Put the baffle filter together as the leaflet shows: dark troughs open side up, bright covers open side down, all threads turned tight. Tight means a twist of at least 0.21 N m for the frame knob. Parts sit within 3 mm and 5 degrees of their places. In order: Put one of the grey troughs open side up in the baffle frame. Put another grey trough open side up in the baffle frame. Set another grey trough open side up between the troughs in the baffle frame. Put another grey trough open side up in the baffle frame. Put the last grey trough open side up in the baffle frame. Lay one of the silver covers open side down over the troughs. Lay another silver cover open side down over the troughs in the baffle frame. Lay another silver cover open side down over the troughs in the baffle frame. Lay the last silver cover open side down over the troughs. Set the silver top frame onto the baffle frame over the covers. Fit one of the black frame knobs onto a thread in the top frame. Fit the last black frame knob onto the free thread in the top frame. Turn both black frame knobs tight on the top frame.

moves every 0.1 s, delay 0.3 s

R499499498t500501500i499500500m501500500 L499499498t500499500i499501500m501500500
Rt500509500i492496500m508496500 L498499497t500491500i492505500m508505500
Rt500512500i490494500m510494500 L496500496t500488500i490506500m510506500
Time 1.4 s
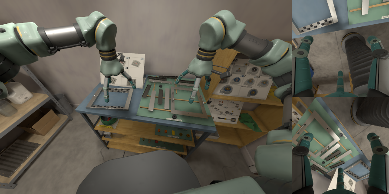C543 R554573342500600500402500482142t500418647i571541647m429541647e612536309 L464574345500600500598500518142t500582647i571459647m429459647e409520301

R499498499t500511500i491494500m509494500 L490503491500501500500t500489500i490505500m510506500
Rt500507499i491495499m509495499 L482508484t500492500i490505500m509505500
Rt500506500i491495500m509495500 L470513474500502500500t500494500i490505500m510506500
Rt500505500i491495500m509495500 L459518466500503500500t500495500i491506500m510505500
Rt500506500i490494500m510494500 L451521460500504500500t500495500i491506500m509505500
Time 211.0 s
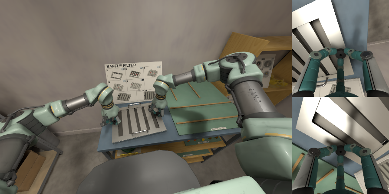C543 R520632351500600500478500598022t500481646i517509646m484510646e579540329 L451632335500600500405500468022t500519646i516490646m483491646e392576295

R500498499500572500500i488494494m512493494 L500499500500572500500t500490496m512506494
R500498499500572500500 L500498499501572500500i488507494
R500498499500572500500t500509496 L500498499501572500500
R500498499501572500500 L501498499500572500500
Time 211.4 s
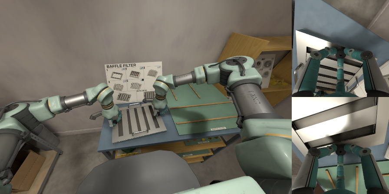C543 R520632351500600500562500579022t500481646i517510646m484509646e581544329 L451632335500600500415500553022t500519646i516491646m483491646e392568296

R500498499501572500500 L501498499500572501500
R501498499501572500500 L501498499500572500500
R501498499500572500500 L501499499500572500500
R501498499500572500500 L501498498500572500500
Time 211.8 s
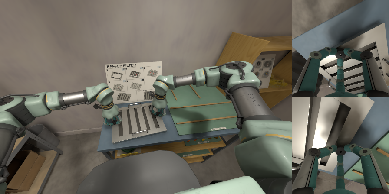C543 R520632351500600500600500501022t500481646i517510646m484509646e582548329 L451632335500600500488500599022t500519646i516490646m484491646e392561297

R501498499500572500500 L501498498500572500500
R501498498501572500500 L500499498500572500500
R501498498501572500500 L500499498500572500500
R501498498500572500500 L500498498500572500500
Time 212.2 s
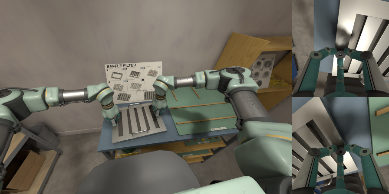C543 R520632351500600500564500423022t500481646i517510646m484509646e584553328 L451632335500600500570500572022t500519646i516490646m484490646e393555298

R500498498500572500500 L500498498500572500500
R500498498500572500500 L500498498500572500500
R500498498500572500500i489495495m513495494 L500499498500572500500
R500499498500572500500 L500499498500572500500
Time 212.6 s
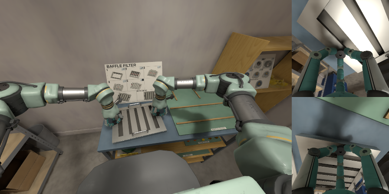C543 R520632351500600500480500402022t500481646i517510646m484509646e585559328 L451632335500600500600500490022t500519646i516490646m484490646e395549299

R500499498500572500500 L500499498500571500500
R500498498500572500500 L500498498501571500500
R500498498500572500500 L500498499500572500500
R499498498500559500500 L499498499500559500500
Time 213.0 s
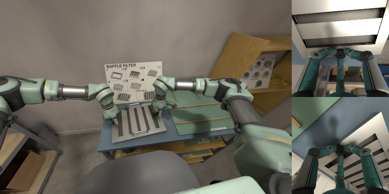C543 R520632351500600500411500455022t500481646i517510646m484510646e586565327 L451632335500600500555500416022t500519646i516490646m484490646e396544300

R499498498501535500500 L499499499500535500500
Rt500508497i490496496m510494495 Lt500493497i491507495m510506495
Rt500507497i491497496m509495495
Rt500506498i492497497m508495496
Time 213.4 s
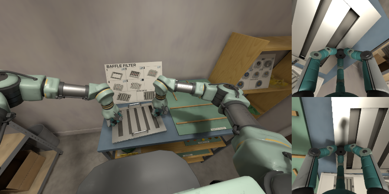C543 R520632351500600500407500538022t500482646i517510646m484510646e586572326 L451632335500600500473500404022t500519646i516490646m483491646e398540300

Rt500507497i491496496m510495495
R499498498500496500500t500504499i495498498m505497498 L500498499500496500500t500496499i495503498m505503498
R499498498500489500500t500500499i500499500m501500500 L500498499500489500500t500499500i499500500m501500500
R499499498500473500500t500499500i501501500m499501500 L499499499500473500500t500501500i501499500m499499500
